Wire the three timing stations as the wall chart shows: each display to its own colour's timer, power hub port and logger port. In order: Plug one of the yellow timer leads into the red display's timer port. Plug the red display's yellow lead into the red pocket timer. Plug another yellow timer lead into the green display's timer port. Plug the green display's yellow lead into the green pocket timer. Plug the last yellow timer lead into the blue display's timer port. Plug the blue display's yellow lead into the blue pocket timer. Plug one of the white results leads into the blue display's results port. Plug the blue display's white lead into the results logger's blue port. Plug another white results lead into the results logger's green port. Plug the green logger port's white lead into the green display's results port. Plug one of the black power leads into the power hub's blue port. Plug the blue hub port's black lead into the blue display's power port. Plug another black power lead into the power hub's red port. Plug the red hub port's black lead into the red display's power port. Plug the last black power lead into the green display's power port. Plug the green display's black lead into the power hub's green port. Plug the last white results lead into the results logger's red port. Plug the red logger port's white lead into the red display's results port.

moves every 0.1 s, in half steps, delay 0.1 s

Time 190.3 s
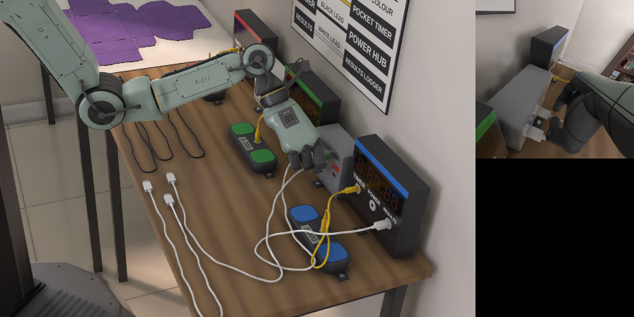C535 R545718552528595513540501408006t520538629i524572632m508554577r487551568e429688559

R415508492500448500500t502495500i499507499m500498509r500498508
R409508492500442500500t502498500i500503499m500500507r500500506
R408508493500442500500r500500504
R410508494500444500500t500501500
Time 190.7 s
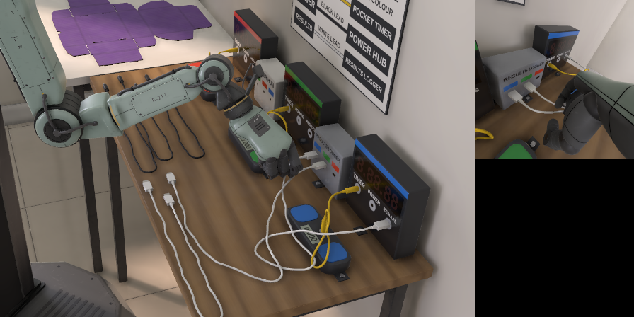C535 R526719550521595522572500431014t522533629i523579631m508552588r487548578e405695553

R415508494500444500500m500500501
R417508494500446500500r500500501
R417508494500446500500
R415508494499446502500
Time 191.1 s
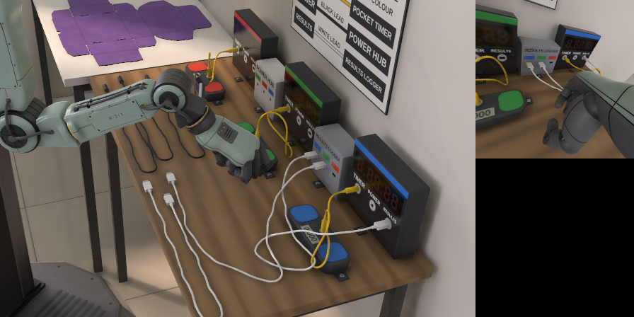C535 R506721549511595528594499467013t522533629i523579631m508552589r487548579e389696553

R415510494501446503500
R412510495501444503500
R410510494501442503500
R415510494501444503500
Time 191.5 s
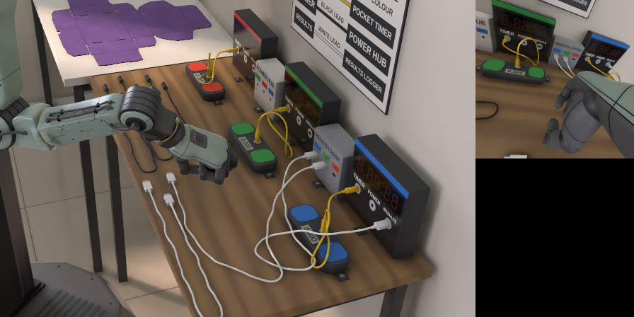C535 R484723548497596529599499515013t522533629i523579631m508552589r487548580e382695557

R425508495501450503500
R444506496500462504500
R462506499500474504500
R481504499
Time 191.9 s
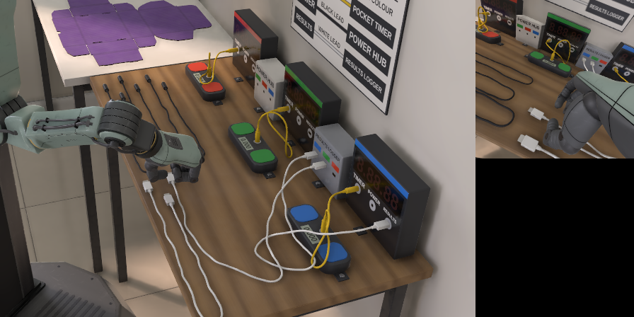C535 R471724547490596527591498541013t522533629i523579631m508552589r487548580e382695558

hold
hold
hold
hold
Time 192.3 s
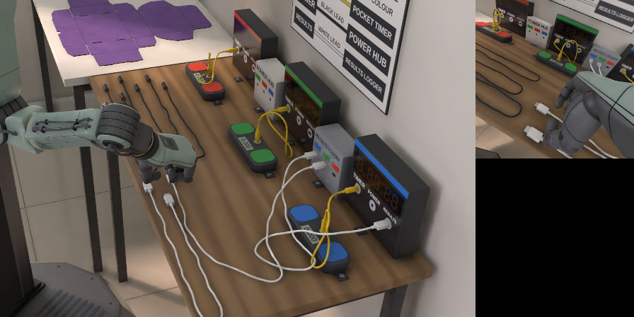C535 R469724547488596527590499544013t522533629i523579631m508552589r487548580e382695558

R505510510
R509520522500498500500
R510532529
R510538529
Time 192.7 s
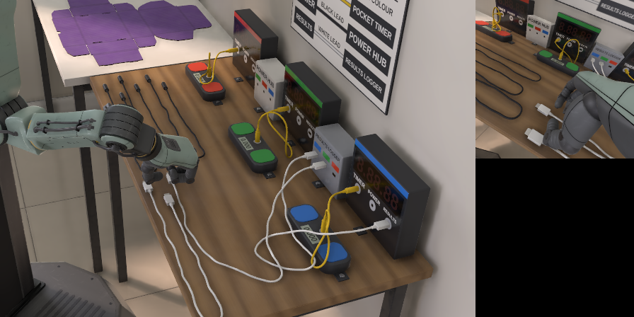C535 R471727550487596526589500545013t522533629i523579631m508552589r487548580e381695558

R506534519500500500500
R502526507
R500514500
R497512501t500502500i500498500
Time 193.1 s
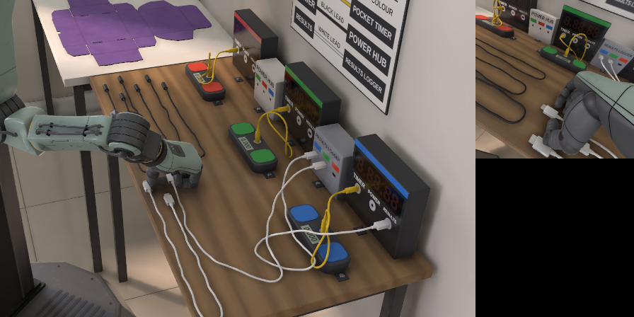C535 R472733554486596526589501545014t523533629i523579631m508552589r487548580e380695558

R499512502t499505500i500495500
hold
Ri501495500
Rt499503500i501495500
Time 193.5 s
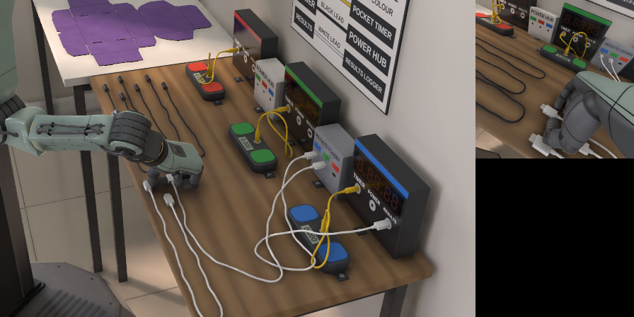C535 R472733553485596525589502545008t523536629i524575631m508552589r487548580e380695558

Rt499502500i501495500
Rt499497500i500499500
Rt499501499i500497498m500500499r500500499
Rt500505497i501494496m500500496r500500496
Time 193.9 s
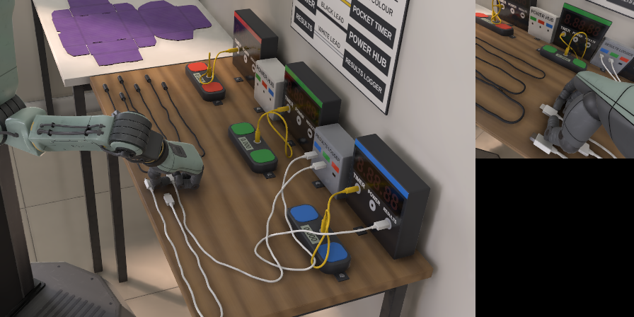C535 R472733554486596525589501545005t523538628i524571631m508552589r487548580e380695558

Rt500508497i501491496
R496506500t500506497m500500496r500500496
R496500500t501508497i502490496m500500496r500500497
R497492501m500500496r500500497
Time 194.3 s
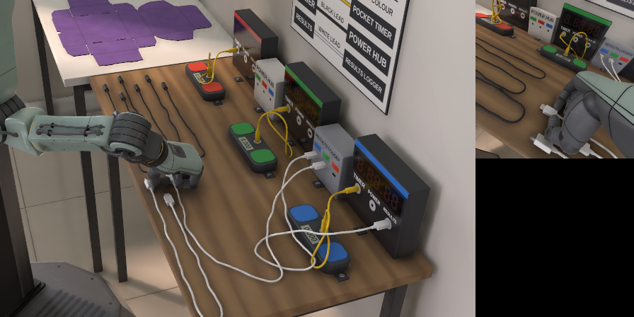C535 R472733554486596526589501545003t523539627i524571630m508553584r487548575e379695558

R499482502t501509497m500500496r500500497
R500476500t501507498i501493497m500500496r500501497
R500484500t500504499i500496498m500500496r500501497
R500494500m500500497r500501497
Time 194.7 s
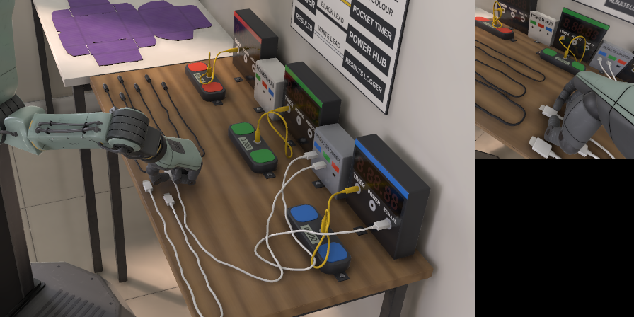C535 R472730554487596526589500545003t523539628i524570631m508553579r487549571e380695558

Rm500501498r500501497
Rm500501498
R500496500
R502482501500502500500i501495497r500502499
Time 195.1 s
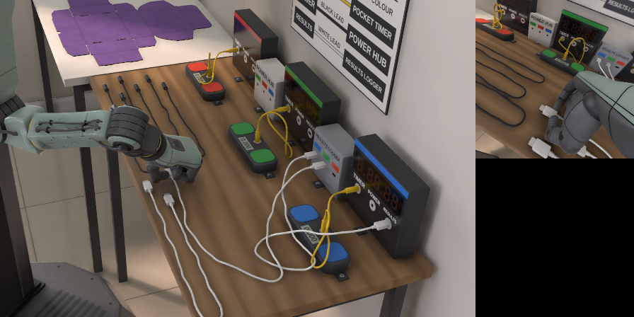C535 R472729554487596526589500545004t522539628i524570631m508554576r487550568e380695558

R508466501500506500500t501505498
R526462505499520502500i501495498
R544466512499534504500
R561470519500546504500t501506498i501494497
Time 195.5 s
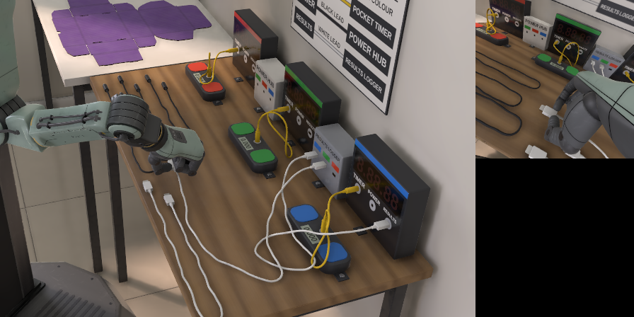C535 R476722555489596527594501535004t523539628i524570631m508554575r487552567e381695557

R571472520501556503500t501508497i501492496
R574472519499558502500t501509496i501491495
R571474520499556502500t501510496i502490495
R573476523501554503500t501511495i502489494
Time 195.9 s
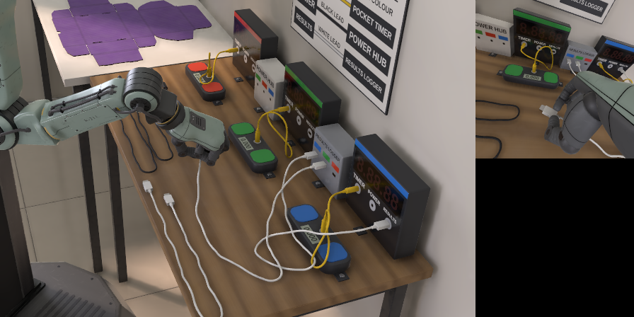C535 R492716559497595530600505494004t523539628i524570631m508554575r487552567e387696554

R572480525502556501500t502511495
R571482527500558500500t502512495i502488494
R572484531500558500500
R572486536499558497500
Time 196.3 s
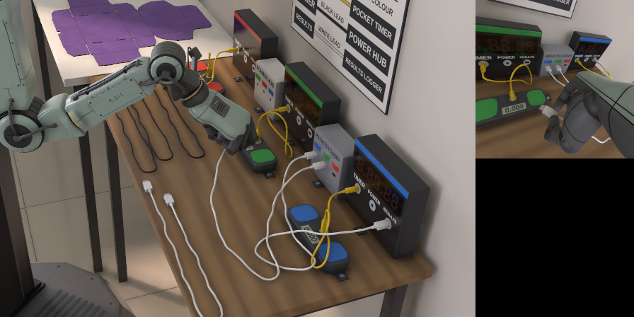C535 R508712565509595530588507452004t523539628i524570631m508554575r487552567e400695554

R573488538499562497500
R578490542498564499500
R576500541498560499500
R566522535499548497500
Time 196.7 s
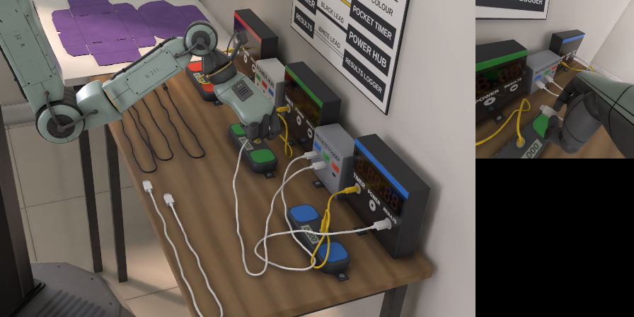C535 R526709573522595521556505417004t523539629i524570631m508554575r487552567e421690563

R548538525501530498500
R527540512500512500500
R512530502500504500500
R503514499
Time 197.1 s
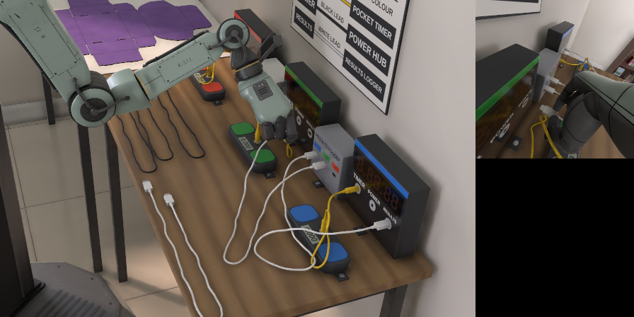C535 R535717578526595516539505408004t523539629i524570631m508554575r487552567e428687567

Rt500511495i502489494
Rt500507497i501492496m500501500
Rt500506498i501493497
hold
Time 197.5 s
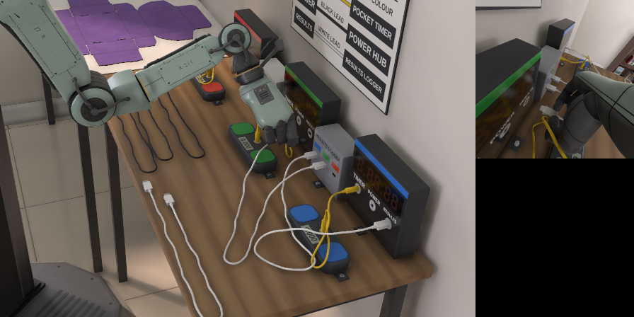C535 R536718578526595516539505408004t522539628i524570631m508554575r487552567e427687567

hold
hold
hold
R516498504499498502500
R529498509499498504500
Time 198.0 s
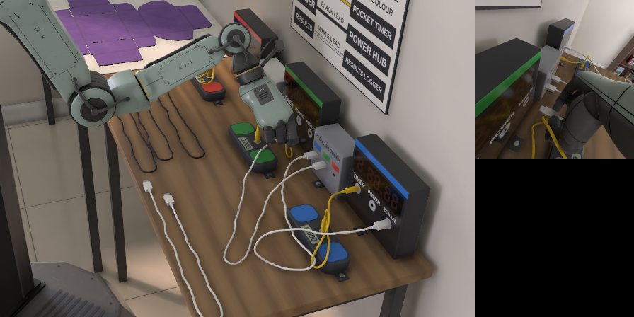C535 R536718578526595516539505408004t522539629i524570631m508555575r487552567e429687567

R530498511497498503500t501507497
R526498510
R522496508
R517498506
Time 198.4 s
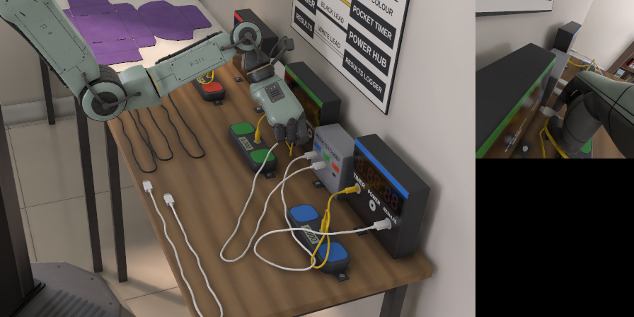C535 R542718580524596515540504408004t522539629i524570631m508555575r487552567e435684570

R509498504
hold
Rt502508497i502491496
Rt502509497i502490495
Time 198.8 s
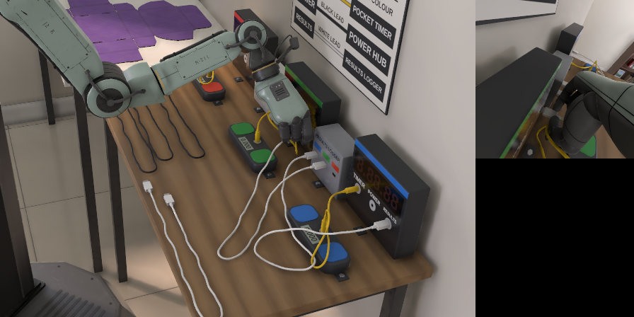C535 R544717580524596515540504408004t521539629i524570632m508555575r487552567e435683570

Rt502511496i502489494
Rt502512495i502488493
R501500503502500501500t503516493i503484491m500499501r500500501
R505500504503502503500t504525486i505477484m500499502r500499501
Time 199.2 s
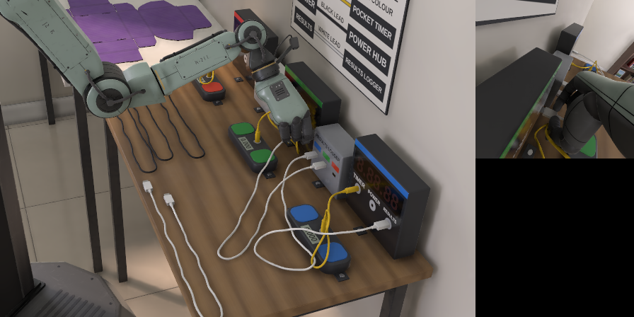C535 R544717580524596515540504408004t521539629i524570632m508554575r487552567e435683570

R508498507505506504500t505529483i506472480m500500501
R510498508506508502500t506529482i507472479
R511496511504506501500t506529482i506471479m500500499r500501500
R514496514498506499500
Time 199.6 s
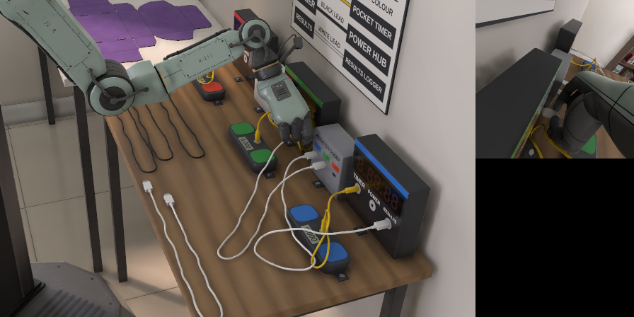C535 R544717580523596517535508407003t520540629i524570632m508554577r487551568e438682571

R516496515493508497500t507529482
R515498516489506496500
R515498516488504493500t509529482i507470477r500500499
R516498515495502496500
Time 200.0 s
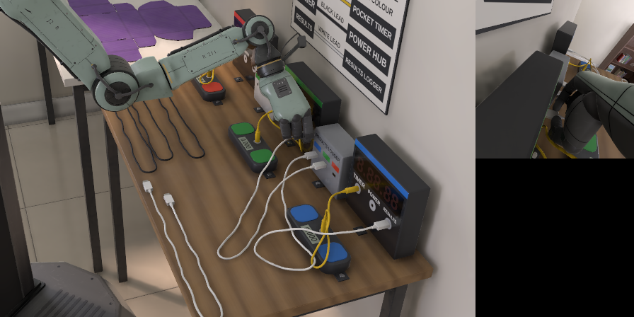C535 R545717581525596509530501405002t517541628i524571633m508554576r487552568e440680574

R517498513504500501500
R513500511507498503500
R511498511508498501500
R510498508506492496500
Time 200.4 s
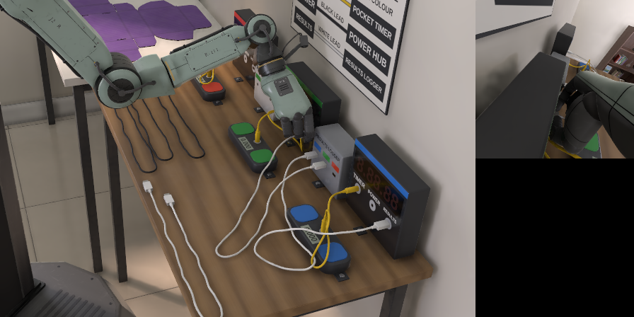C535 R546717582525596511529503404002t517542629i524571633m508554576r487552567e441679573

R508500507504486491500
hold
R507498509
hold
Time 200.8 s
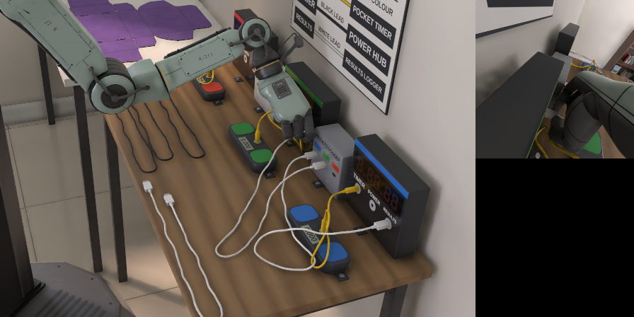C535 R546717582528595514534504406002t518541629i524571633m508554576r487552567e438682572

hold
Rt508526484i507472480m500500501r500499501
R508500507t506514493i503485489m500499506r500498505
R506500507503496499500t505498499i500503496m500499510r500498506
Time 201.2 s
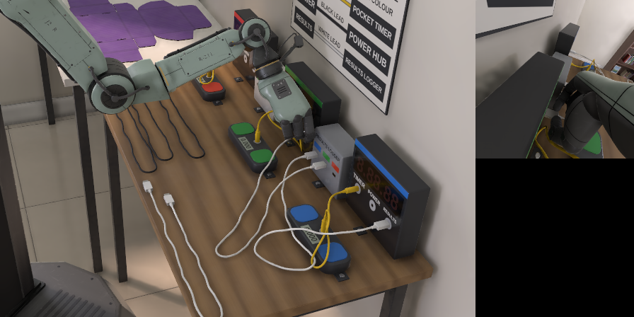C535 R546717582528595514534504406002t518541629i524571633m508553578r487551569e438682572

R500498504t504491501i499509497m499501509r500497509
R492494493500494500500t504489502i499510498m500500504r500498508
R480488484500490500500t501498501i499504501m500500503
R466482494500484500500t500502500i500500501m500500502
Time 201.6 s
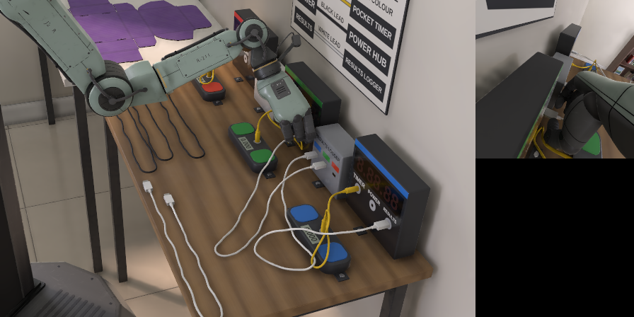C535 R545716581528595516539505408014t523533630i523580630m508553586r487548579e435684570

R455478511499478497500t499504499i500497501m500500503
R447470540498468495500i500498500
R439464565498460493500
R434462574498454493500
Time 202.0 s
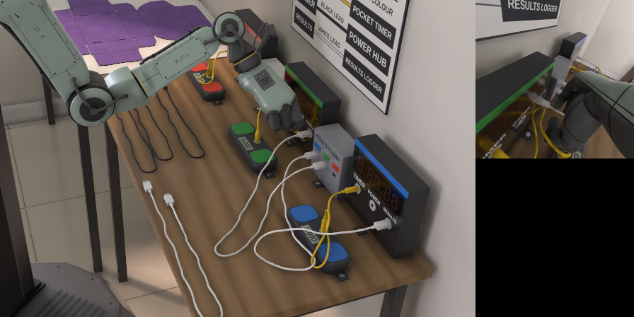C535 R533709589527594521559501419009t522537629i523577631m508553589r487548579e423689568

R431462577498452493500
R426470577500452494500t501499500
R423484576502454494500
R421500573503456497500
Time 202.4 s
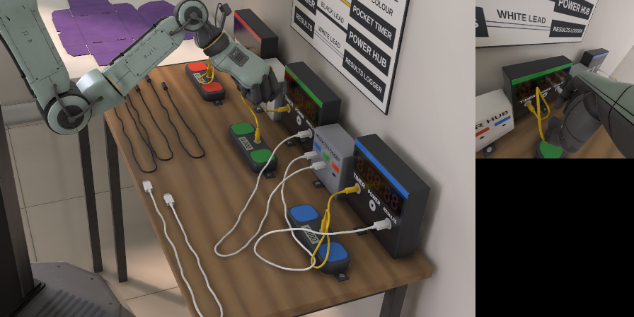C535 R516702606523593529584496446009t522537629i523577631m508553589r487548579e410693565

R420514570504458500500
R418526565504460501500
R417534563504460501500
R419536563506462502500
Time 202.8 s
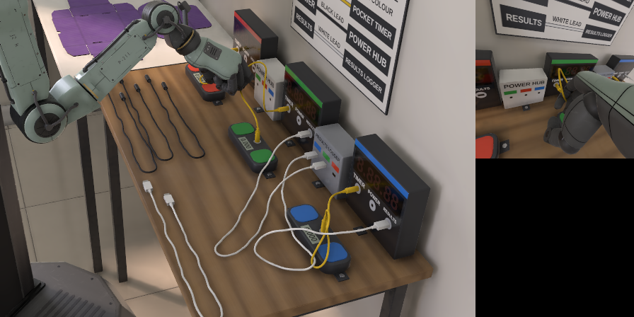C535 R498707621513592536597497474009t523536629i523577631m508553589r487548579e397695559

R418534565506462502500i500499500
R418534565506462502500m499499500
R415534568506462502500
R409532577504460501500i501496499m499498498
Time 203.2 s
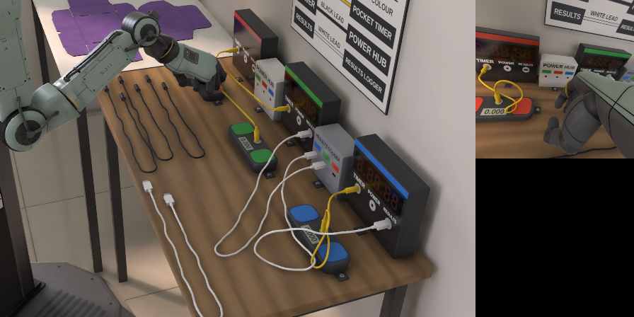C535 R481715633500591542600500500013t523536629i522582632m508554591r487548579e389696553

R405530582501458498500i501492498m500498498
R399524588501456496500i502485498
R415530568496462494500i501495499m501500500
R449524541499472497500i500501500
